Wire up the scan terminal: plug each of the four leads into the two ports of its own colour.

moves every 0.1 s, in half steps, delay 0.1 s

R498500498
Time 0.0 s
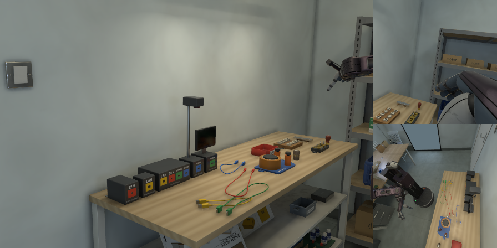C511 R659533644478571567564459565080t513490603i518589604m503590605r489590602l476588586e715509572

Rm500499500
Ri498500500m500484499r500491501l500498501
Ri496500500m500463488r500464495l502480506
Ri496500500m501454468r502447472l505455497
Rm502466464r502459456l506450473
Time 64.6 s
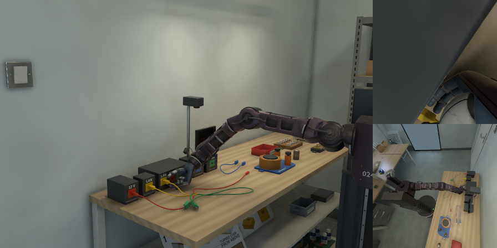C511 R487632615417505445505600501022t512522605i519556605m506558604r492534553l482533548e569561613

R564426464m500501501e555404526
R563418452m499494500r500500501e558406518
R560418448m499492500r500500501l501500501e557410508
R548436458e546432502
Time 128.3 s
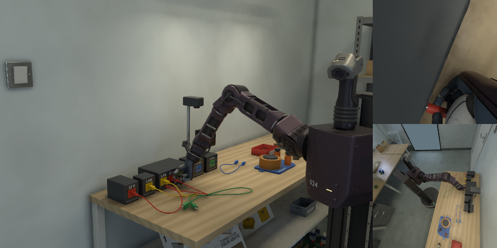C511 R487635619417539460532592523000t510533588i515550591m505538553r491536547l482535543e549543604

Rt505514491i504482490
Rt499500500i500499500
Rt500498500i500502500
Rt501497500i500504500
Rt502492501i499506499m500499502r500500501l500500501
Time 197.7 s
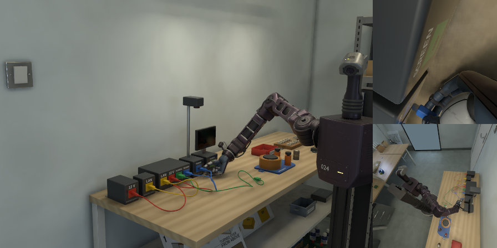C511 R523634654414497449498600498005t513530604i520548605m505548605r492536547l482535543e603559664

R491502505
R491502505
hold
hold
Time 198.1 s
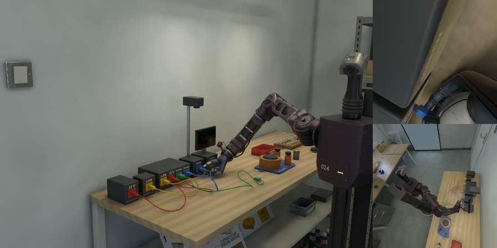C511 R522634655414497449498600498005t513530604i519548605m505548605r492536547l482535543e602560664

R496502501
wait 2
R494502503t503527487i498486494m499487493r500500501
R489502505t507541471i496477487m499479486
R487500506t509546463i495474485m499476483
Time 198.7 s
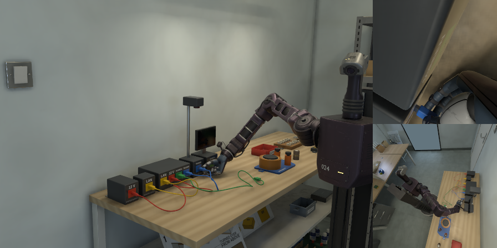C511 R522634655414498448498600498004t512531604i520547605m504547605r492536548l482535543e601560664

R487500506t510546462i494474484r499500499
R485500506
R485500506
R485498508m499475482
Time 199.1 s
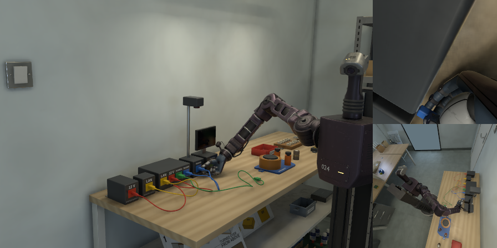C511 R521634656414498448498600498003t512532603i520547605m504547605r491536547l482535543e600560663

R485498508
R485498508
hold
hold
R490500503
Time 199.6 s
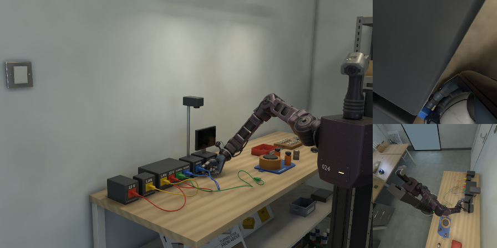C511 R520634656415498448499600498003t511532603i520547605m504548605r491536547l482535543e599560663

R496500499
R498500498
R501502496
hold
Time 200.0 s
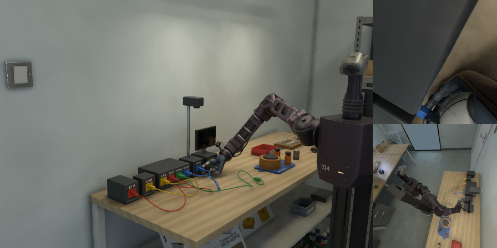C511 R521634656414498448498600498003t513532604i520547605m505547605r491536547l482535543e600560664

hold
Rt506539474i495479490m499481488
Rt501515494i498493497m500493496
Rt500499500i500501500m500501500
Rt500497500i500503500m500503500
Rt500496500i500505500m500505500
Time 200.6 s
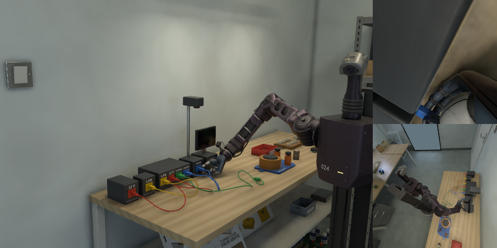C511 R521634656414497449498600498006t513529604i520549605m505548605r491536547l482535543e600560664

Rt500493500i500508500m500509500r500500501l500500501
R500502498i500505500m500511500r500498505l501498504
Rt500497500i500502500m500512500r500499504l500499503
R504506501m500512500l501498503
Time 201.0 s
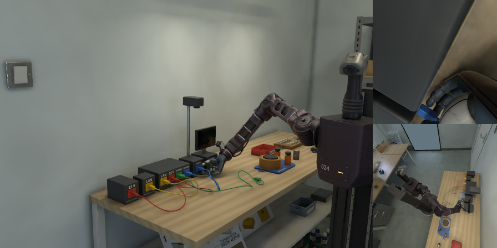C511 R521633656414497449498600499018t513523604i520556605m505550604r491534550l482534546e600559663

R517506508m500512501r500500502l501499502
R536502515m500513501l501499502
R555484510m500513501r500500502
R563462495m500513501r500500502l500500501
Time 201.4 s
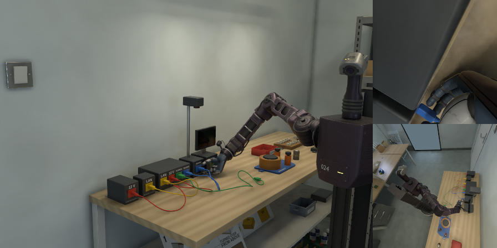C511 R524632657414497449498600498019t513523604i520556605m505554604r491534553l482532548e604557664

R564440475m500509501l500500501
R558424460m500496500
R557420453m500492500r500500501l500501501e551420471
R551426455m500492500e539420465
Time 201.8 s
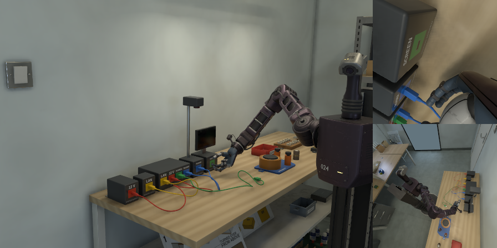C511 R537621653414498449498600499023t513523604i520556605m505562605r491534554l482532549e616543660

R533452468
Rm500498500
hold
hold
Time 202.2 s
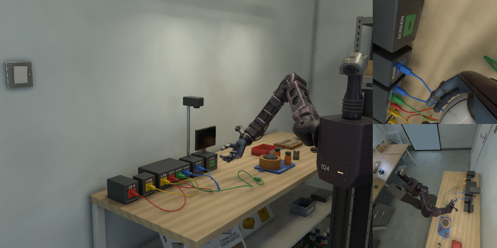C511 R542612648414497449498600499020t513523604i520556605m505556605r491534555l482533550e620536657

hold
hold
hold
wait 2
B503502502
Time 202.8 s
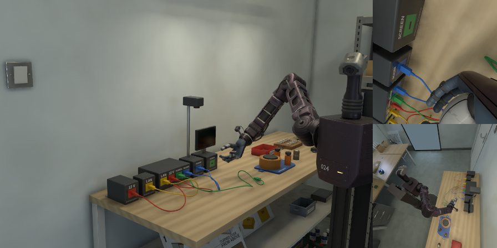C511 R542613648414497449498600498020t513523604i520556605m505556605r491534555l482533550e619536657

B511507509
R499498494 B523515519
R495498489 B535522529
B545528537
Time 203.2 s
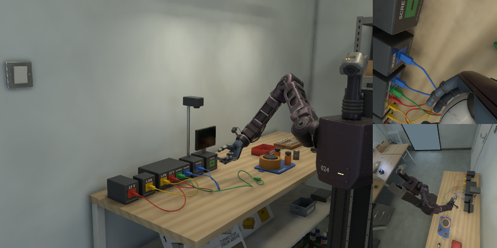C511 R534612635417497445498600498020t513523604i520556605m505556605r491534555l482533550e610536647

B551533542
B552535543
B552535543
B549532541
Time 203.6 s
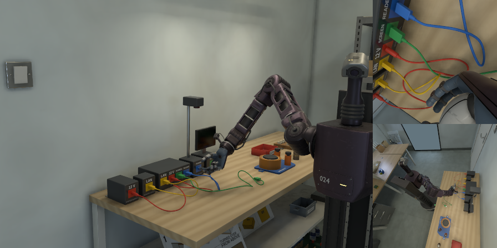C511 R514612595424497435498600498020t513523604i520556605m505556605r491534555l482533550e589536618

B542528536
B533521528
B522514518
B510506509
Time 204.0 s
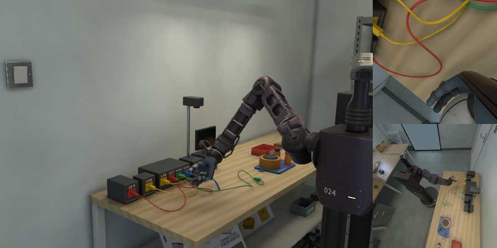C511 R503612567430498428498600498020t513523604i520556605m505556605r491534555l482533550e576536596

hold
hold
hold
hold
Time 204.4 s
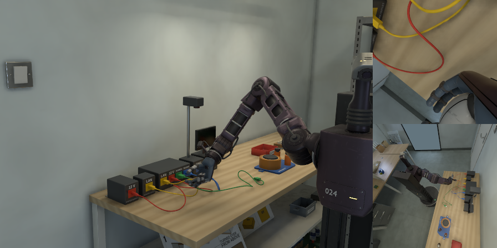C511 R504613568430497428498600498020t513523604i520556605m505556605r491534555l482533550e576536596

hold
hold
hold
R518500513505502493500t500495500i500506500m500506500
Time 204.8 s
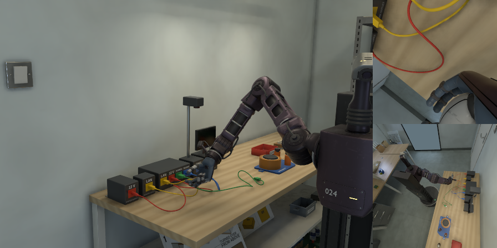C511 R503612567430497428498600498020t513523604i520556605m505556605r491534555l482533550e576536596

R540502530511504481500e492454471
R568502550520508471500i500504500m500504500e474426442
R584502562525510463500e452418423
R591500571528512459500e434428412
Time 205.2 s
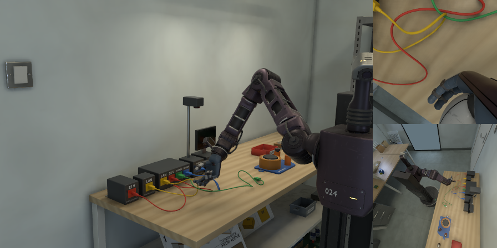C511 R515614577428518433516598509030t513518604i520561605m505561605r491534555l482533550e572524586

R593500574530512458500e419450412
R593500574530512458500e408476419
R593500574532514458500e405498428
R595498574534514458500e415514446
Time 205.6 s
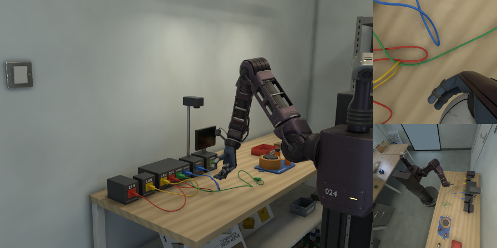C511 R534615593433551446544586526030t513518604i520561605m505561605r491534555l482533550e556517569

R593498572534514458500
R593500572534514458500
R593502574536514459500
R593502574538514459500
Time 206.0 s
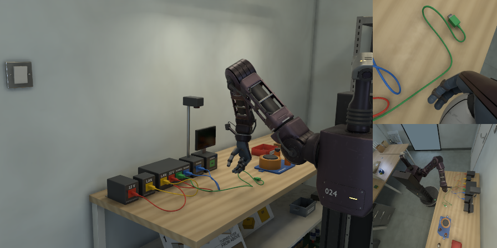C511 R552616608447578468568562538030t513518604i520561605m505561605r491534555l482533550e545521564

R591504571538514457500
R591508571538514457500
R589516571540514457500e470552524
R586532566542514459500
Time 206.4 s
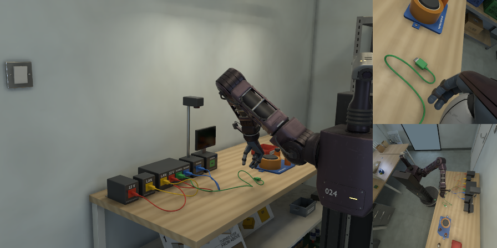C511 R571618624470595495585530543030t513518604i520561605m505561605r491534555l482533550e538530566

R579546559540514461500
R560552545530510470500
R540548530521506481500
R520532513512502490500
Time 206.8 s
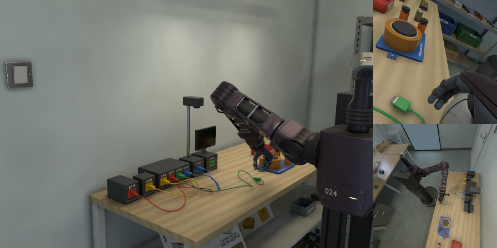C511 R584627635490598517592502540030t513518604i520561605m505561605r491534555l482533550e536541574

R508514503
hold
hold
R495514520
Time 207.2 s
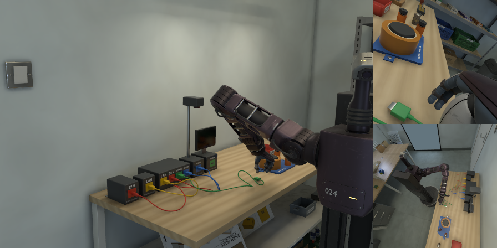C511 R584628636492598519592500540030t513518604i520561605m505561605r491534555l482533550e536543575

R490530539500498500500
R490542541
R492544529500498502500
R496540514502498502500
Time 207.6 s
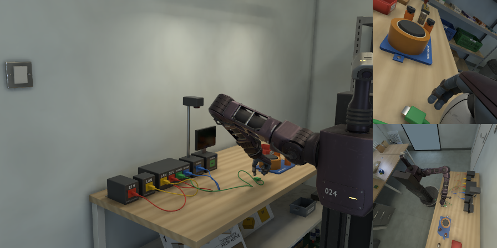C511 R583636643492598518591500541030t513518604i520561605m505561605r491534555l482533550e535553579

R499534504
R500520498
hold
hold
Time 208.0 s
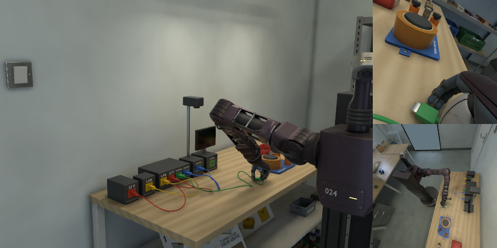C511 R582640644491598519591500542030t513518604i520561605m505561605r491534555l482533550e536556581

Rt500504500i500495500m500495500
hold
Ri500495500
Rt500503500i500495500m500495500
Ri500495500
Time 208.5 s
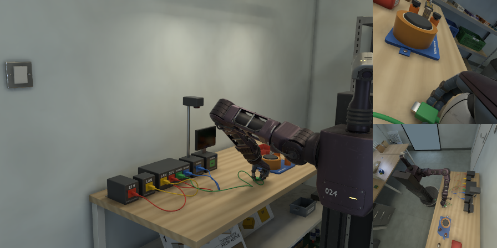C511 R582640644491598519591500542022t513522604i520556605m505557605r491534555l482533550e536556581

Rt500503501i500494500m500496501
Rt500498500i500500499m500495500
Ri499501499m500495500
R500502498t500505499i499496499m500498499
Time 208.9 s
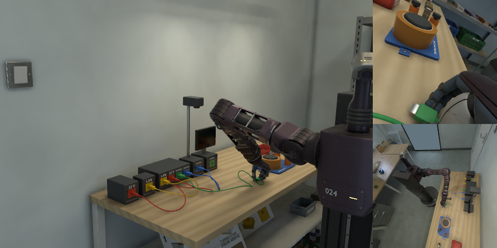C511 R582640644491598519591500542019t513520605i520553605m505552606r491534555l482533550e536556581

Rt501513498i499493499m500497498r500500499l501500499
Rt501519496i499490498m499494497r500500498l501500498
Rt501519495m499493497
R500496498i498490497r500500498l501500498
